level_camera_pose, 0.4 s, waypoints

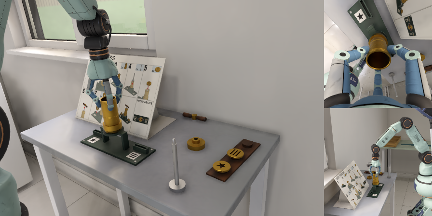R -201 304 795, 1 100 1, 99 -1 -16, 45, tips 0 -30 146, 27 15 146, -26 15 146. Base. Camera 470, -3 39 92, 100 8 0
R450576449501600501599499484045t500500500i500500500m500500500 B500500500

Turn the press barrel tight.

R450576449501600500585500448030t500521492i474485486m525486487
